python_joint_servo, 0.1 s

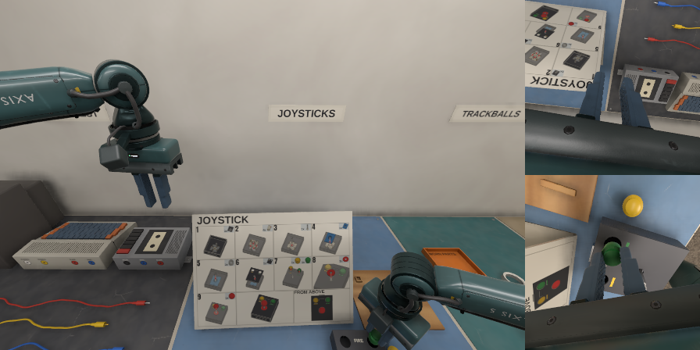R joints 55 65 -83 122 -115 77 119, 338 -258 86, -1 1 -100, -87 -50 0, 20. L joints 120 45 -105 102 -68 93 -130, 442 203 380, 0 1 -100, 9 100 1, 21. Torso joints 499. Base. Camera 119 0 628, 86 0 -51, 0 -100 0
right.servo_j([0.962, 1.126, -1.445, 2.130, -2.012, 1.351, 2.082])
right.gripper.move(0.020)
left.servo_j([2.098, 0.785, -1.825, 1.777, -1.191, 1.628, -2.276])
left.gripper.move(0.021)
torso.move(0.499)
base.move(0.000, 0.000, 0.000)

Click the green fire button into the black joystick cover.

right.servo_j([0.961, 1.126, -1.446, 2.128, -2.014, 1.349, 2.080])
right.gripper.move(0.017)
